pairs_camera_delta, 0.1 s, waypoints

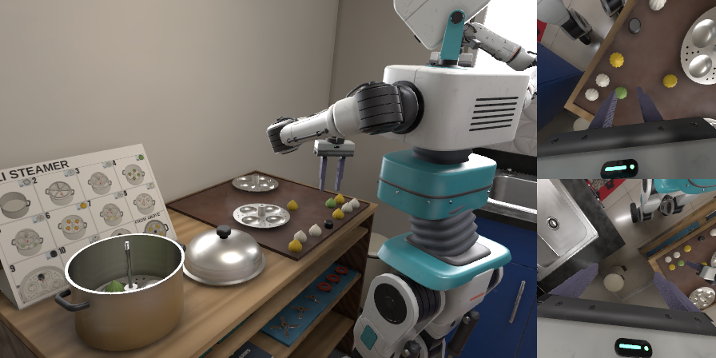R 601 -263 1323, -5 94 33, -98 2 -21, 128. L 216 28 1355, -6 94 32, -98 0 -17, 46. Base. Camera 558, 5 -94 -33

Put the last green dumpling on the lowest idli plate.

R: position x=-1 y=+0 z=-1 rotation rx=-0.1 ry=+0.0 rz=+0.1 | L: position x=+16 y=+16 z=+27 rotation rx=+0.4 ry=+0.6 rz=-0.5 | base forward=+0 left=+0 turn_left=+0.0
